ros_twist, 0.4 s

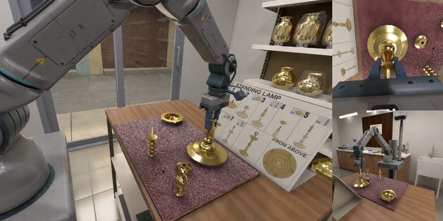R 644 -9 156, 0 1 -100, -99 -14 0, 29. Camera 197 -387 447, 50 77 -40, 85 -52 6

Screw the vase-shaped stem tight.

twist: {linear: {x: 0.000, y: -0.002, z: -0.001}, angular: {x: -0.02, y: -0.01, z: -2.25}}
gripper: {position: 0.018}
